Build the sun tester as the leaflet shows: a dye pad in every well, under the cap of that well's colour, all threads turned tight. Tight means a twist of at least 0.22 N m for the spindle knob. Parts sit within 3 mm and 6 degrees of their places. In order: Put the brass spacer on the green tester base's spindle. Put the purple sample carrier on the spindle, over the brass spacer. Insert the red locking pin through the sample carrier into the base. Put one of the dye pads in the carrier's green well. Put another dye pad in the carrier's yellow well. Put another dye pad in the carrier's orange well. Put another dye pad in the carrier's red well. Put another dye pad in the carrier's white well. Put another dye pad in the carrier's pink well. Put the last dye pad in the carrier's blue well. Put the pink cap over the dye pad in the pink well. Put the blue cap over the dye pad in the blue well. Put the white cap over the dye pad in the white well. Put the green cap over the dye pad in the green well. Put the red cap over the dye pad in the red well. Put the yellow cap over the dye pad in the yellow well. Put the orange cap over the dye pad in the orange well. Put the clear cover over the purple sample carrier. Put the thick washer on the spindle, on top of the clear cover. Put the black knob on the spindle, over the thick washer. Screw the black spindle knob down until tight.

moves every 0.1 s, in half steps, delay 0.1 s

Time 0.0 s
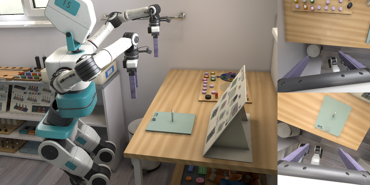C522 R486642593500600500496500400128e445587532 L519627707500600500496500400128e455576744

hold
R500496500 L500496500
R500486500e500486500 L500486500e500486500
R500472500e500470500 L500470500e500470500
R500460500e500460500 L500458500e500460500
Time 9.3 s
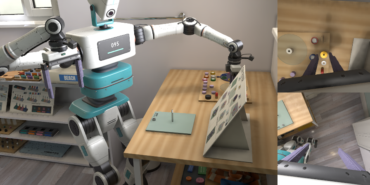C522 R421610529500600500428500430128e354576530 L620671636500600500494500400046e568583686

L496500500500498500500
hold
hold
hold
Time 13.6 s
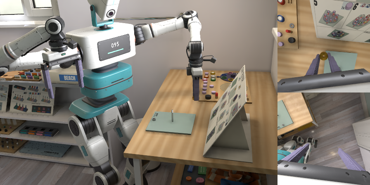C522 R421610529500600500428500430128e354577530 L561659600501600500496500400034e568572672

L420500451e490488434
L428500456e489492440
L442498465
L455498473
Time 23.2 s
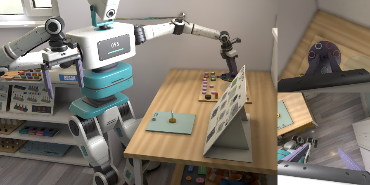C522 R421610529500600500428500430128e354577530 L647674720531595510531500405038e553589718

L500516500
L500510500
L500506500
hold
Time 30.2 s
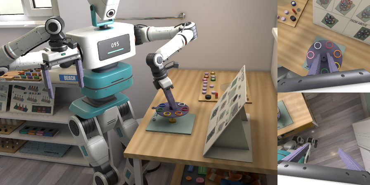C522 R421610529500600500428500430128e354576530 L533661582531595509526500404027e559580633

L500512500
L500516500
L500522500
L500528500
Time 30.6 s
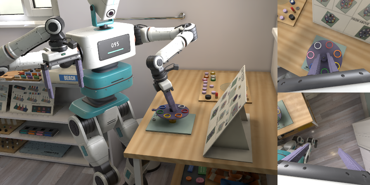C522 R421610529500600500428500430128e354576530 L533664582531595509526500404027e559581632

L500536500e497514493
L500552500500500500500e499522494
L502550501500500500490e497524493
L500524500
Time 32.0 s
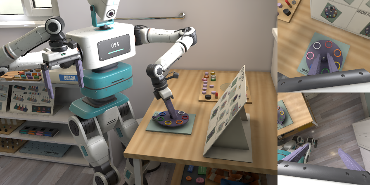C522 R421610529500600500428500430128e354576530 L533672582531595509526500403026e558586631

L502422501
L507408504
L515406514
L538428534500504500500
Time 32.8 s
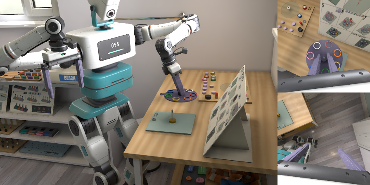C522 R421610529500600500428500430128e354577530 L547650595531595507522500402026e566575653

L516546513e505516508
L505534503
L500518500
L499506502
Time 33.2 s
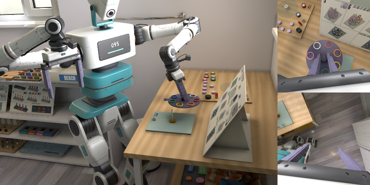C522 R421610529500600500428500430128e354576530 L549657596532595507522500402026e567577654

hold
L500500500
hold
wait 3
L491498492
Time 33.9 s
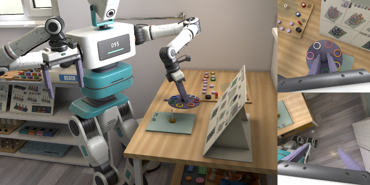C522 R421610529500600500428500430128e354576530 L549658596532595507522500402026e567578654

L479500481
L468502472
L461502465
L454502461
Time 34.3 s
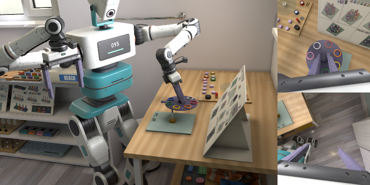C522 R421610529500600500428500430128e354576530 L543658591532595508522501402026e564578645

L451502459
L458502466
L470504473
L484504485
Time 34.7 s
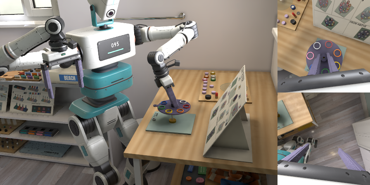C522 R421610529500600500428500430128e354576530 L534659584532594508522501402026e560579636

L493504493
L497504498
L498504499
L500504500
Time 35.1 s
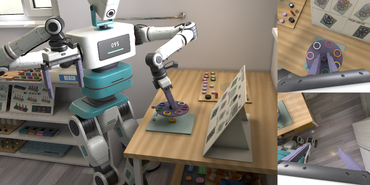C522 R421610529500600500428500430128e354576530 L533660582532595507522500402026e559580633

L500504500
hold
hold
L500500500
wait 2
L500502500
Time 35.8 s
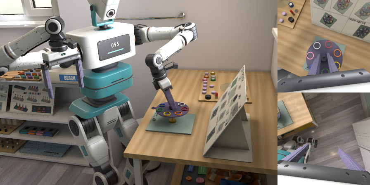C522 R421610529500600500428500430128e354576530 L533661582532595507522500402026e559580633

L500504500
L500506500
L500506500
L500506500
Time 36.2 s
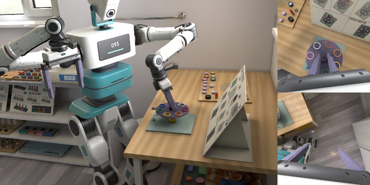C522 R421610529500600500428500430128e354576530 L533662582532595507522500402026e559581633

L500506500
L500506500
L500506500
L499506502
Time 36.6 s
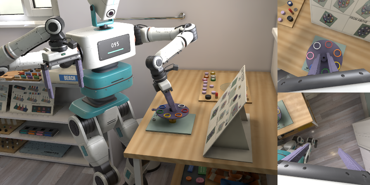C522 R421610529500600500428500430128e354576530 L533664582532595507522500402026e559582633

L499506502
L500506500
L500506500
L500506500
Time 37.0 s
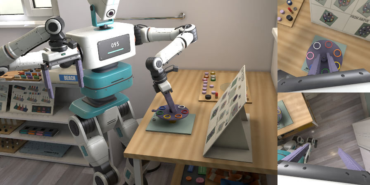C522 R421610529500600500428500430128e354576530 L533665582532595507522500402026e559583633

L498504499
L498504499
L500506500
L500508500
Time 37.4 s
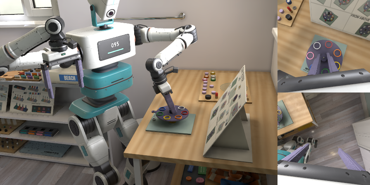C522 R421610529500600500428500430128e354576530 L533666582532595507522500402026e559583632

hold
hold
L500506500
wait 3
L499504502
L501506503
L503506502
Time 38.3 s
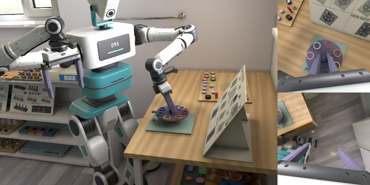C522 R421610529500600500428500430128e354576530 L533666582532594507522500402026e559583632

L503506499
hold
hold
hold
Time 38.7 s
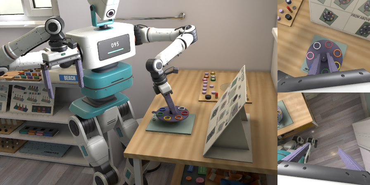C522 R421610529500600500428500430128e354576530 L533667582531595508522501402026e559584632

L502502501
L502504501
L500506500
L500506500
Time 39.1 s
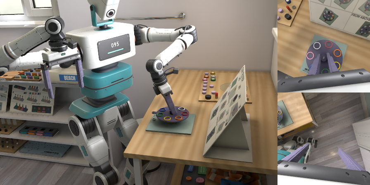C522 R421610529500600500428500430128e354576530 L533668582531595507522500402026e559584632

L500506500
L500506500
L500506500
L500506500
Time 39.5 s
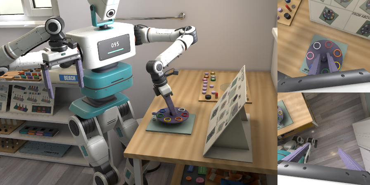C522 R421610529500600500428500430128e354576530 L533669582532595507522500402026e559585632

L500506500
L500506500
L500506500
L500506500
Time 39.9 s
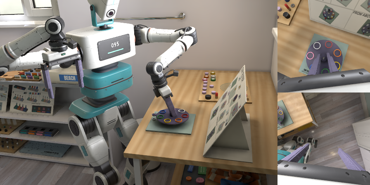C522 R421610529500600500428500430128e354576530 L533671582532595507522500402026e559586632

L500506500
L500506500
L500506500
L500506500
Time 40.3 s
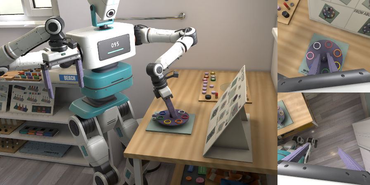C522 R421610529500600500428500430128e354576530 L533672582532595507522500402026e558587632

L500506500
L500506500
L500506500
L500506500
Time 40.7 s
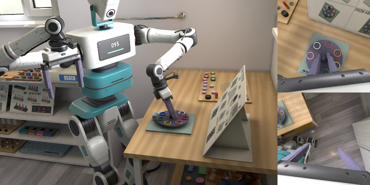C522 R421610529500600500428500430128e354576530 L533674582532595507522500402026e558588631

L500506500
L500506500
L500506500
L500506500
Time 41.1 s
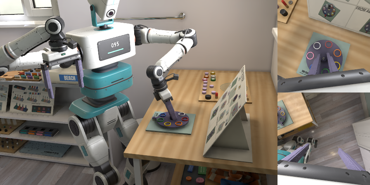C522 R421610529500600500428500430128e354576530 L533675582532595507522500402026e558588631

L500506500
L500508500
hold
L499508502
L499506502501500503500
hold
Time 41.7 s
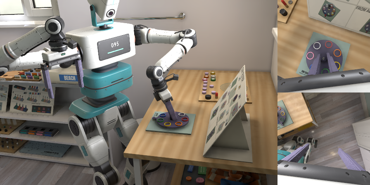C522 R421610529500600500428500430128e354576530 L533676582531595507522500402026e558589632

hold
L500500500500500500500
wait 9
L500500500500500500510
hold
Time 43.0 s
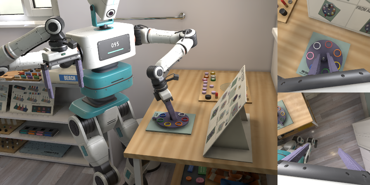C522 R421610529500600500428500430128e354576530 L533676582531595507522500402026e558588632

hold
hold
L504492500
L512476503
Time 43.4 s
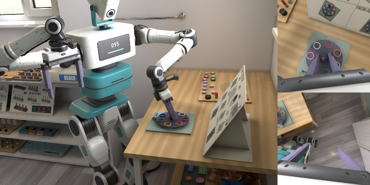C522 R421610529500600500428500430128e354576530 L533675582531595507522500402036e558588632

L527468510500502504500
L547468519497502508500
L567474529498502511500
L580482538499502513500
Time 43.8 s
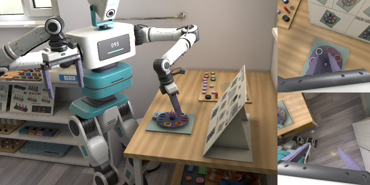C522 R421610529500600500428500430128e354576530 L543668586526596505520500402036e564584644

L587488542497502515489
L586494548497502515500
L582498553497502515500
L578500555497502515500
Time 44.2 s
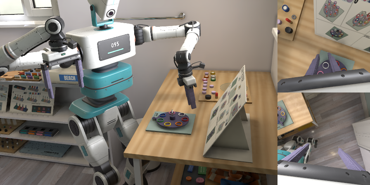C522 R421610529500600500428500430128e354577530 L562666597514599503519500402025e569584667

L578500560497502515500
L575500565497504515500
L569500571497504515500
L565500573497502515500e488502566
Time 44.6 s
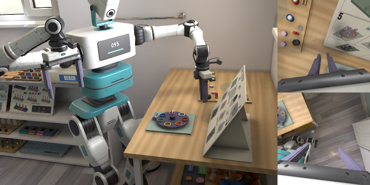C522 R421610529500600500428500430128e354577530 L577666609504600501517500401025e569586681

L562502578497502515500e487502556
L559500581499502513500e486502551
L553500580500502514500
L545500577499504513500
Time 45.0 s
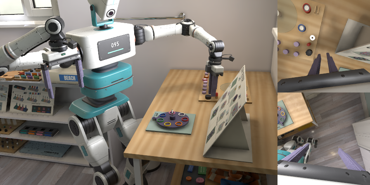C522 R421610529500600500428500430128e354576530 L592666629490600498515500401025e565587696

L536500566498502511500
L527500553500502507500
L518500538501502506500
L509500523
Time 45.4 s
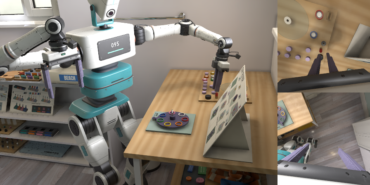C522 R421610529500600500428500430128e354576530 L598666641483599497513500401025e563588701

L505500510502500501500
hold
L500502500500500500500
hold
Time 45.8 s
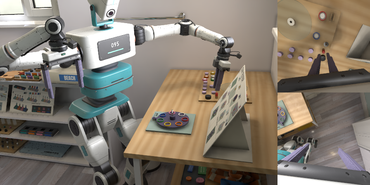C522 R421610529500600500428500430128e354576530 L599666642483598498513500401025e563588701

L500500500
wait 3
L500512500
L500524500
L500530500
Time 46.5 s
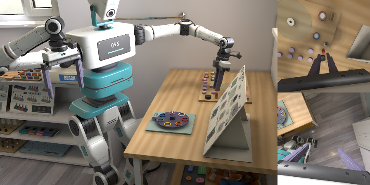C522 R421610529500600500428500430128e354576530 L599668642483598498513500401025e563589701

L500528500
L500522500
L500518500
L500512500
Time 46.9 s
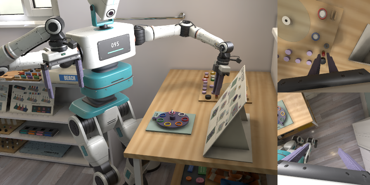C522 R421610529500600500428500430128e354576530 L599673642482598498513500401025e564590700

L500506500
hold
hold
L500500500500500500482
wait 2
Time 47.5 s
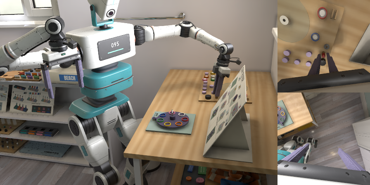C522 R421610529500600500428500430128e354576530 L599675642483598498513500401025e564590700

hold
hold
hold
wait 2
L498482499
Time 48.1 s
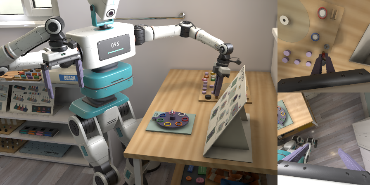C522 R421610529500600500428500430128e354576530 L599675642483598498513500401014e564590700

L492466495
L469468482500498500500
L442478465499496502500
Re500500500 L424486456500496500500e498490503
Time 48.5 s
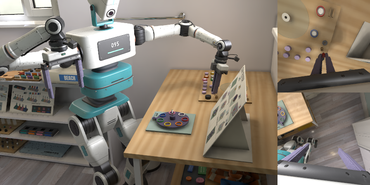C522 R421610529500600500428500430128e354576530 L592669638483599497515500401014e563589702

L414492449500496500500
L410496447499496502500
L410500447501494503500
L410500447501494503500
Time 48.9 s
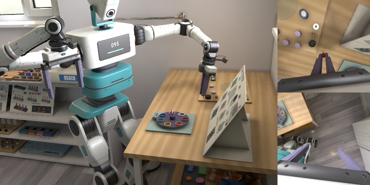C522 R421610529500600500428500430128e354576530 L575668628484599497518500402014e563588701

L410500447499496502500
L410500447499496502500e511494462
L410500447499496502500e514492452
L412498445499494502500
